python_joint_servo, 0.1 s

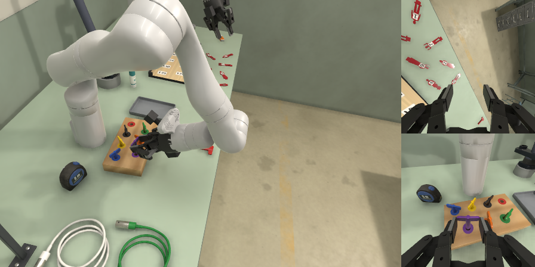R joints -36 56 -30 101 16 87 160, 257 -405 98, -81 22 -55, 26 97 0, 41. L joints 14 7 -6 131 -1 10 99, 459 180 210, 49 -19 -85, 74 -42 53, 56. Camera 442 -947 717, -2 71 -71, 99 11 9
right.servo_j([-0.636, 0.984, -0.515, 1.771, 0.283, 1.510, 2.794])
right.gripper.move(0.041)
left.servo_j([0.253, 0.122, -0.100, 2.278, -0.014, 0.183, 1.734])
left.gripper.move(0.056)

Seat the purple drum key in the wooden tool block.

right.servo_j([-0.635, 0.990, -0.513, 1.770, 0.285, 1.505, 2.793])
right.gripper.move(0.033)
